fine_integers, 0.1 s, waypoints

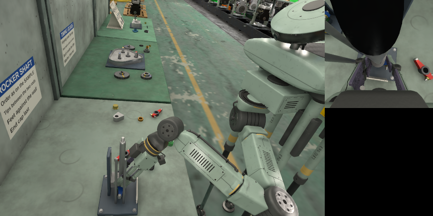R 744 70 92, 57 -5 -82, -9 -100 0, 38. Base. Camera 833 528 689, -33 -77 -55, -94 31 13
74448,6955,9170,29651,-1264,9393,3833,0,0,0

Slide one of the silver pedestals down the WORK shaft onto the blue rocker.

74448,6955,9170,29649,-1260,9403,4853,42,43,0
